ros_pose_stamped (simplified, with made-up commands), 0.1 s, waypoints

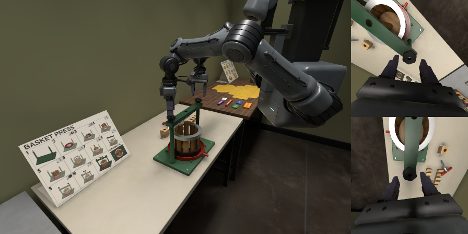R 411 -175 331, 0 0 -100, 96 -27 0, 56. L 551 67 331, 0 0 -100, 0 100 0, 56. Base. Camera 465 823 664, 8 -90 -44, -100 -8 -2
right_pose: {position: {x: 0.4114, y: -0.1752, z: 0.3310}, orientation: {x: 0.796, y: 0.605, z: 0.001, w: 0.002}}
right_gripper: {position: 0.0559}
left_pose: {position: {x: 0.5508, y: 0.0670, z: 0.3311}, orientation: {x: -0.001, y: -1.000, z: 0.001, w: 0.002}}
left_gripper: {position: 0.0557}
base: {forward: 0.0000, left: 0.0000, turn_left: 0.000}

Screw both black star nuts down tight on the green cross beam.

right_pose: {position: {x: 0.4114, y: -0.1752, z: 0.3175}, orientation: {x: 0.796, y: 0.605, z: 0.001, w: 0.002}}
left_pose: {position: {x: 0.5508, y: 0.0670, z: 0.3181}, orientation: {x: -0.005, y: -1.000, z: 0.001, w: 0.002}}
base: {forward: 0.0000, left: -0.0001, turn_left: 0.000}
